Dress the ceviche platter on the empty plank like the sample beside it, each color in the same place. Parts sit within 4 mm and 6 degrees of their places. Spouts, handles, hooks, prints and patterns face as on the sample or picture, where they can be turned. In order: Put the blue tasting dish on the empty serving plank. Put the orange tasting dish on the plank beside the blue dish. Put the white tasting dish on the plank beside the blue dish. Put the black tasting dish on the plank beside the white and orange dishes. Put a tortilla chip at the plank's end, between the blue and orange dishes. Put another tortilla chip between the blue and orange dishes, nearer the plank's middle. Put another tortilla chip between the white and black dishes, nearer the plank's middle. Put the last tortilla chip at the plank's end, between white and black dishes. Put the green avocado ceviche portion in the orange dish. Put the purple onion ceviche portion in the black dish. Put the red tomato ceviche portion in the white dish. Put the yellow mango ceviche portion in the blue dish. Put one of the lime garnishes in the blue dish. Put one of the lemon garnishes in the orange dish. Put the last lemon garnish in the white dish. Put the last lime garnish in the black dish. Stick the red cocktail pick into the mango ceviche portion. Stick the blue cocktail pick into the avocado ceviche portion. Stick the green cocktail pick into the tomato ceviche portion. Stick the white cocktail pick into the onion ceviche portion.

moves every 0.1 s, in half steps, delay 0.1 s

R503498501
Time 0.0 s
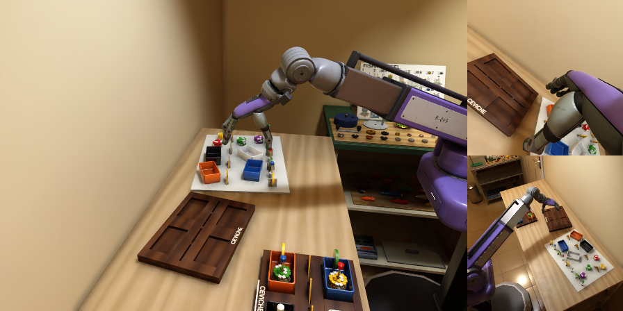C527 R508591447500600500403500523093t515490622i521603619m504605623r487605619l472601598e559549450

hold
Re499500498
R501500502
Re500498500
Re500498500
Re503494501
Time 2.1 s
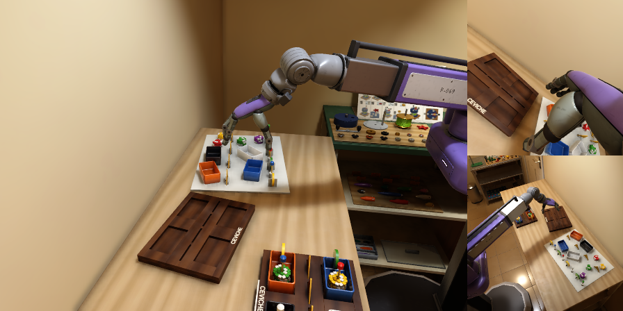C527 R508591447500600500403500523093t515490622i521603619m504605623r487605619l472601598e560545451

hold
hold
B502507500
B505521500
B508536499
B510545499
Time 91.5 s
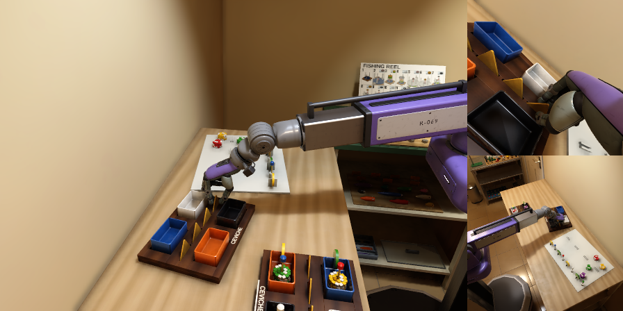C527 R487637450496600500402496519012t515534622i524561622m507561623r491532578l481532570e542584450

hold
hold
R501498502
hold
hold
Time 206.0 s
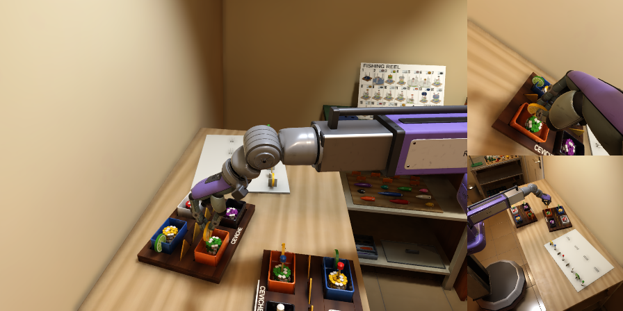C527 R484620397500600500405500533002t515539622i524556621m507556623r492528564l483531556e537569394

R500520496
R503508501498500501500
hold
hold
hold
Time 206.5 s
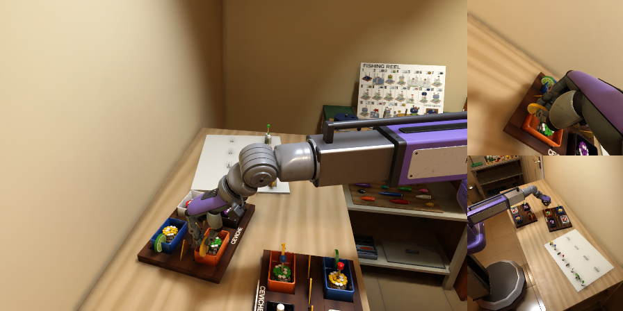C527 R483625394500600500406500533002t515539622i524556621m507556623r492528564l483531556e536573391

hold
hold
R502498506
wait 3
R502498504
R502502506498502501500
R502514504t502512495r500501499
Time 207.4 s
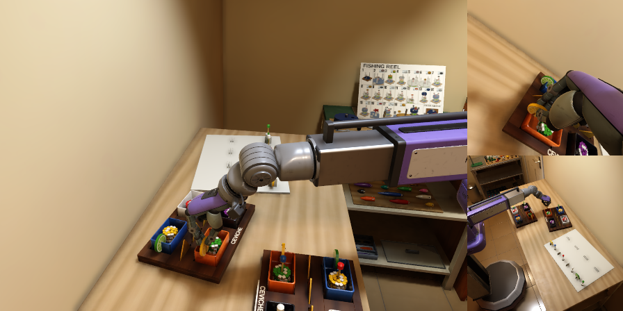C527 R483625395500600500406500533002t515539622i524556621m507556623r492528564l483531556e536573391

R501528502
R501532502
R503530501
R503518501
R503508501
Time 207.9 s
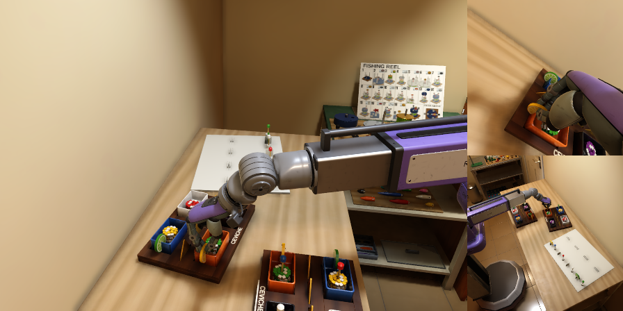C527 R483631395500600499406500534001t515540622i524556621m507556623r492529564l483531556e536578392

R502498504
R502496504t501509497i499496499m499496498
R501496502t500503499i500499500m500498500
R503496501t500499500i500500499m501500500r500500501
Ri500501500m500501500r500500501
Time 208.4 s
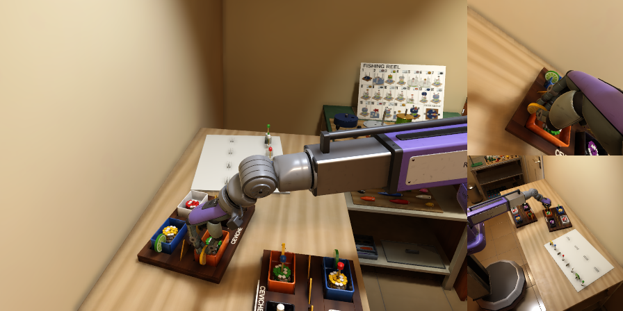C527 R483632395500600499406500534002t515539622i524557621m506556623r492529564l483531556e536579392

Rt500499500r500500499
Ri500501500m500501499r500500499
Rt500498499i500503500m500503499
hold
Rt500498500i500501500m500502500
